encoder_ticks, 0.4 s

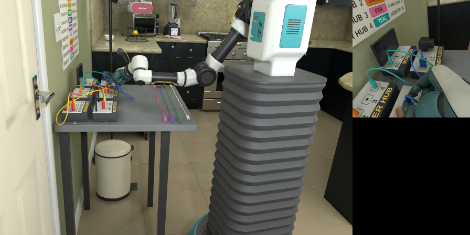R joints 24 13 69 -36 -59 123, 598 -456 930, 71 -11 -69, -15 -99 0, 0, tips 17 37 124, 16 55 125, 7 44 68, -10 42 58, -22 40 53. Torso joints 415. Base. Camera 754 1118 1338, -30 -89 -34, -95 30 6
2316,2197,2834,1635,1373,3446,0,17,37,124,16,55,125,7,44,68,-10,42,58,-22,40,53,415,0,0,2048

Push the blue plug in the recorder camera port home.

2314,2196,2832,1634,1372,3446,13,14,26,124,15,66,125,6,44,72,-10,40,65,-21,39,59,415,0,0,2048
